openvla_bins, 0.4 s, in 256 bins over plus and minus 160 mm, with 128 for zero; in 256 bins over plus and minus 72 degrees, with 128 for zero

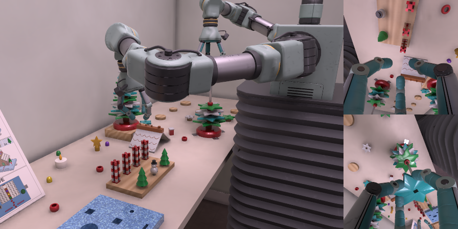R 157 -211 1202, 0 98 20, 7 20 -98, 28, tips 0 -1 143, 29 14 146, -30 14 146. L -99 -2 912, 17 89 43, -96 25 -13, 35, tips 0 25 146, 22 -13 146, -22 -13 147. Base. Camera 455, 1 -95 -30

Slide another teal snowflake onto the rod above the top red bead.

130 135 126 128 127 128 25 128 128 128 128 128 128 128 129 128 69 167 62 125 138 146 63 128 128 128 128 128 128 128 128 128 128 128 128
